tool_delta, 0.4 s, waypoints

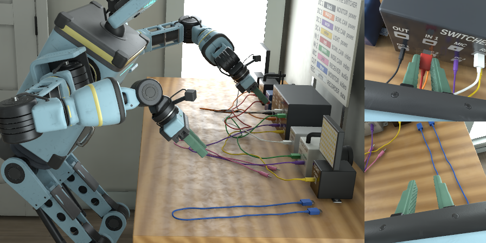R 71 526 1301, 71 71 3, 3 0 -100, 30. L 329 574 1940, 71 70 2, 4 -1 -100, 20. Base. Camera 679, 1 33 94, 100 -4 0

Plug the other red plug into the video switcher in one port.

L513501512499499501480 B500500500
